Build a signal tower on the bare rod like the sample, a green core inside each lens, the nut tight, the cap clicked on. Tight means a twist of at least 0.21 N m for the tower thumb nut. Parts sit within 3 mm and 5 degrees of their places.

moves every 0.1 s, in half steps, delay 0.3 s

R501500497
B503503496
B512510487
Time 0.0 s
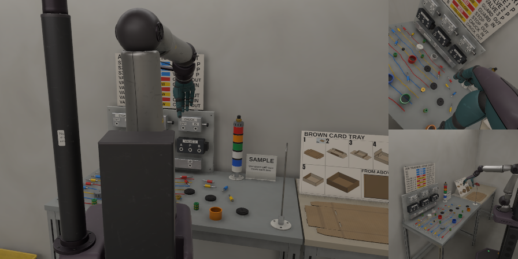C514 R484559552500600500496500600096t515488623i521606624m504606625r487607622l472604602e468495440

B524520474
B535529463
R495502509 B543535455
B547538451
B546537451
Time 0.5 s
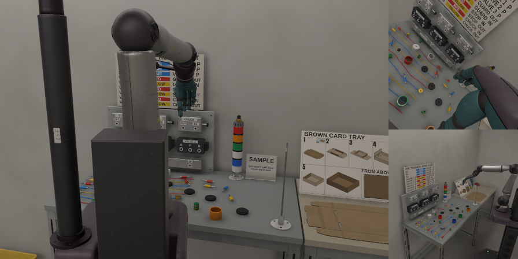C514 R485559561500600500504500600096t515488623i521606624m504606625r487607622l472604602e461495448

B541533455
B534527463
B523519474
B511509487
hold
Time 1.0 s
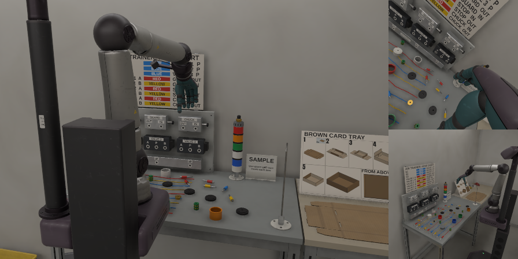C514 R487559578500600500519500598096t515488623i521606624m504606625r487607622l472604602e446495472

hold
hold
hold
hold
hold
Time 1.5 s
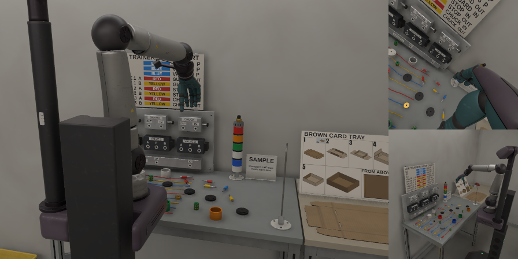C514 R488559579500600500521500598096t515488623i521606624m504606625r487607622l472604602e444495475

hold
hold
Ri499500500m500496500
Ri497500500m500476497r500484501l500495502
Ri496500500m501449480r500456492l502471507
Ri495500500m502444456r502437465l506442492
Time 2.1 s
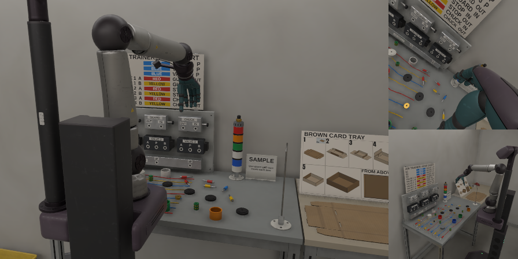C514 R488559580500600500521500598096t515488623i521606624m504604625r487606622l472604602e444495475

Rm502464456r503451448l507441464
Rm501487472r502477456l505465455
Rm501497491l501491465
Rm500499495r500500495l500500488
Rr500500498l501500498
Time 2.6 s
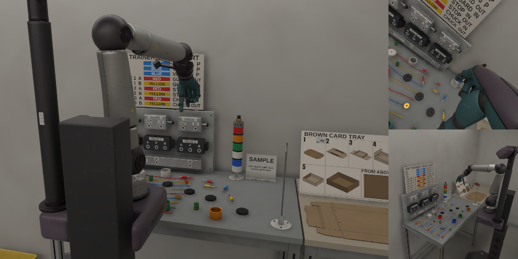C514 R488559580500600500521500598072t515488623i515605624m506545580r490540575l479538575e444495475

Rr500500498l501500498
hold
Rr500500498
Rl500500499
Rr500501499
hold
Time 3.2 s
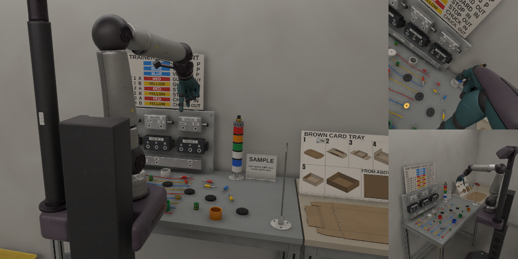C514 R488559580500600500521500598072t515488623i515605624m506544575r490540566l479539560e444495475

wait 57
R490500517t500504501i500492501
R479504535t500512502i500490502
R461516563500496503500t500511501i500491501
R448534582499490506500t500506500i500494500
R441554590498480514500t500503500i500496500
R439572589498470521500t500503500i500496500l500500499
R441582582498464524500t500502500i500499500
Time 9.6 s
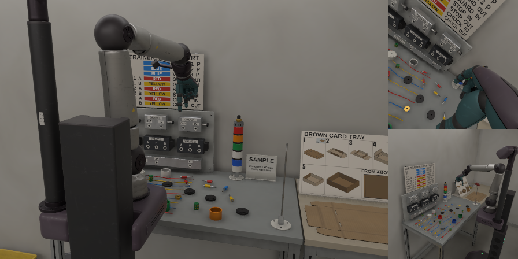C514 R484561586500600500520500598056t515499625i515595625m506544575r490540566l479539560e447494480

R444588576499460526500
R445592570498460528500i500501500
R445598567498460528500
R445602567498462528500
R442604570500462527500
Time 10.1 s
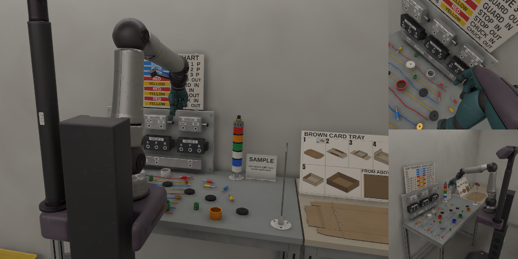C514 R472575603487599496499504600052t515501624i515592625m506544575r490540566l478539559e456497500

R442606570499466526500
R440606571499470523500
R439606572499474518500
R437604573499478516500
R435602574499482513500
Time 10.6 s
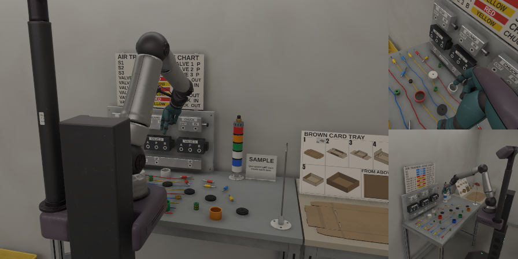C514 R459598618470594487470503595052t515501624i515592625m506544575r490540566l478539559e469507523

R436602576500486510500
R435602574500490507500
R435602574502492506500
R435602574501494504500
R437602573
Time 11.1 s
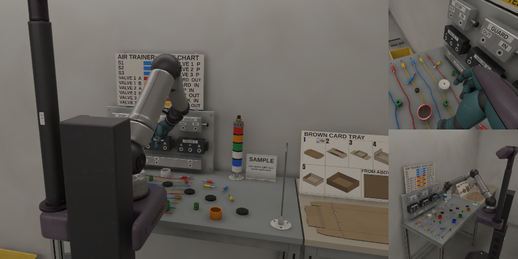C514 R447616632464591482459502591052t515501624i515592625m506544575r490540566l478539559e473525544

R439600572501498502500
R442594567
R451580555
R463560541
R478536524
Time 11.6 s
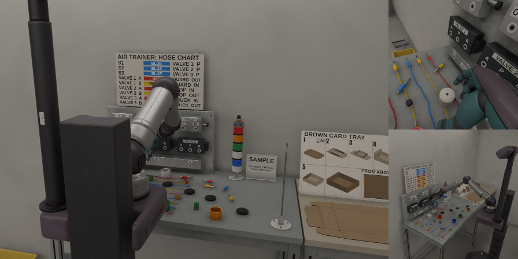C514 R434636647462590480455501589052t515501624i515592625m506544575r490540566l478539559e469546559

hold
R497506502
hold
hold
hold
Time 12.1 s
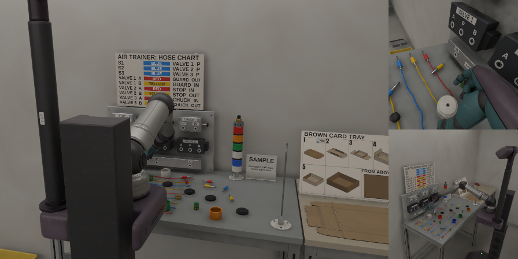C514 R428646654462591481455501589052t515501624i515592625m506544575r490540566l478539559e465556564

hold
hold
R502496496
hold
R502494496
R502496496
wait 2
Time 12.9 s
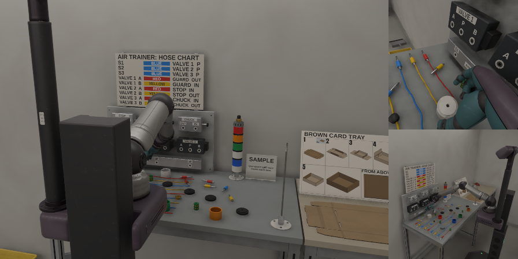C514 R428646654462591481455500589052t515501624i515592625m506544575r490540566l478539559e465556564

R500514497t500505500i500494500
R499532498
R499550498t500505500i500494500
R500556500t500505500i500494500
R502550499t500505500i500494500
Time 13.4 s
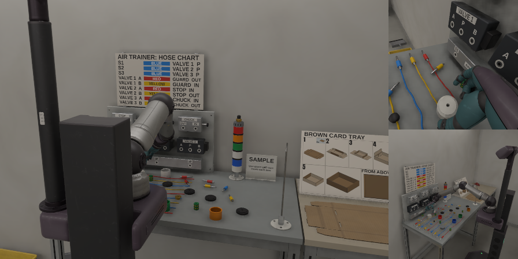C514 R428648654462591481455500589047t515504624i515588625m506544575r490540566l478539559e466557564

R502538499i500494500
R500522497t500504500i500495500
R500510497t500504500i500495500
Rt500504500i500495500
Rt500504500i500495500
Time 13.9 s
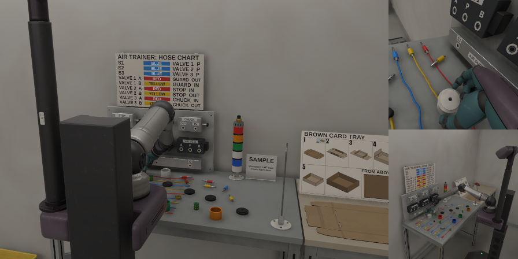C514 R428657654462591481455500589036t515510624i515580625m506544575r490540566l478539559e466564566

Rt500504500i500495500
Rt500502500i500498500
Rt500507499i500494499m500500498r500500498l501501499
Rt501511499i501490498m500500497r500500497l501500497
Ri501489498m500500497l501501497
Rt500513499i501488498m500500497r500500497
R502494496t500511499i501489499m500500497r500500497l501500497
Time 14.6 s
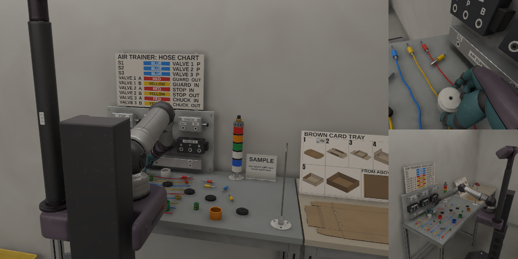C514 R428658654462591481455500589030t515514624i515575625m506544573r490540565l479539558e466564566

R505476494t500509499i501491499m500500497l500500498
R513452488t500507499i501492499m500500497r500500497l500500498
R533424474t500506499i501493499m500500497r500500497l500501498
R555404457i500494499m500500497r500501498e532408462
R578400441500504500500t500506499i500495499e544394448
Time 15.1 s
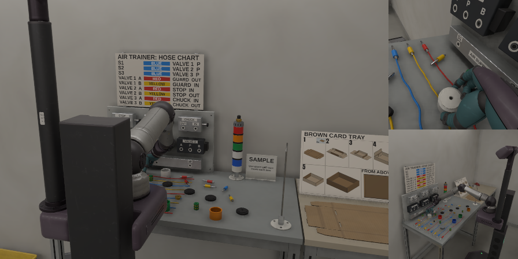C514 R428657654462591481455500589030t515514624i515575626m506544569r490540561l479539555e466562565

R591402429500508500500t500505500m501500500l500500501e550392436
R602412419500514500500m500500501r500501501e553394427
R606420415498516501500i501495500m500500502
R609426411498518501500t500505500i501496500
R611430412498520501500m500500502r500500501l501500501
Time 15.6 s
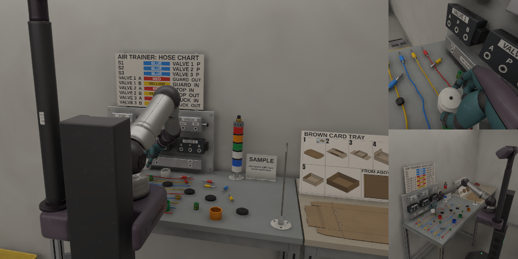C514 R443637643462591483459500591031t515514624i515574625m507544566r490541559l478540554e475542555

R613434410500522500500
R615436409500524500500
R613438408500526500500
R613438408498526501500
R612438409498528501500
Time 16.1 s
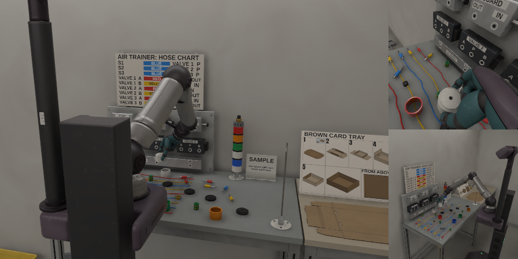C514 R465624626459591489472500596031t515514625i515575626m506544568r490541561l479540555e484524537

R612438409500528500500
R612438409500528500500
R612438409500530500500e483454426
R612436409498530501500
R610436410498530501500
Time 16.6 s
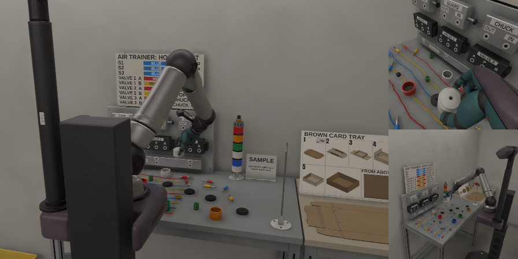C514 R487612609458591497491499600031t515514625i515575626m506544569r490541561l479540555e486513519

R610434410500530500500
R610434410500532500500
R610432410500532500500
R610432410499532498500
R607432410499530498500
